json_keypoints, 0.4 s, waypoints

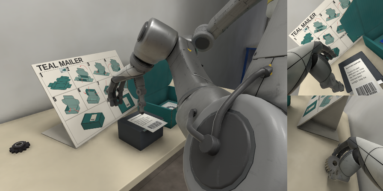R 710 -298 26, 1 2 -100, 50 87 2, 48, tips 13 19 134, 26 82 136, 7 83 136, -11 76 132. L 467 140 141, 0 0 -100, -98 20 0, 86, tips 10 1 134, 25 -101 135, 7 -103 135, -11 -103 131. Base. Camera 187 588 372, 43 -83 -36, -89 -45 -1
{"right": {"points": [709.5, -300.1, 145.5, 693.6, -327.5, 24.9, 727.2, -268.9, 26.1], "thumb": [13.4, 18.8, 133.9], "index": [26.1, 81.8, 135.6], "middle": [6.8, 83.3, 135.7], "ring": [-11.2, 75.7, 131.6]}, "left": {"points": [466.9, 139.7, 260.8, 415.2, 151.0, 140.6, 519.5, 129.5, 140.9], "thumb": [10.2, 0.6, 133.7], "index": [24.8, -101.4, 135.4], "middle": [6.6, -102.7, 135.3], "ring": [-10.9, -103.0, 131.4]}, "base": [0.0, 0.0, 0.000]}

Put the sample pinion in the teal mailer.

{"right": {"points": [676.4, -332.7, 227.6, 664.7, -354.0, 107.2, 691.2, -308.7, 108.0], "thumb": [16.4, 53.9, 123.9], "index": [23.4, 59.0, 130.3], "middle": [6.5, 69.3, 132.2], "ring": [-11.2, 75.5, 131.6]}, "left": {"points": [520.0, 248.9, 259.0, 472.7, 259.0, 138.8, 568.5, 239.3, 139.2], "thumb": [11.1, -2.5, 133.6], "index": [24.8, -100.0, 134.9], "middle": [6.6, -99.6, 135.3], "ring": [-10.9, -100.6, 131.5]}, "base": [0.0, -0.1, 0.000]}
